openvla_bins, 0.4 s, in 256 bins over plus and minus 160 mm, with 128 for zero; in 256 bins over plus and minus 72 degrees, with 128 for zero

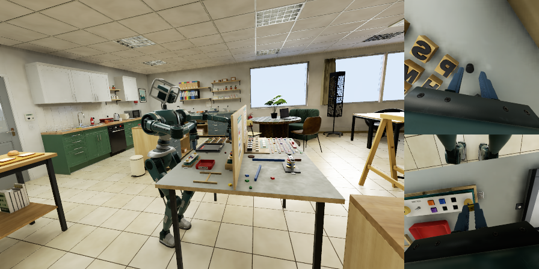R -65 117 1553, 7 98 19, 19 -20 96, 13. L 321 52 1993, 7 98 18, 23 17 -96, 36. Base. Camera 492, -7 -98 -19

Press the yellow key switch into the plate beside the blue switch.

113 143 100 128 137 130 23 128 128 128 128 128 128 83 128 128 128
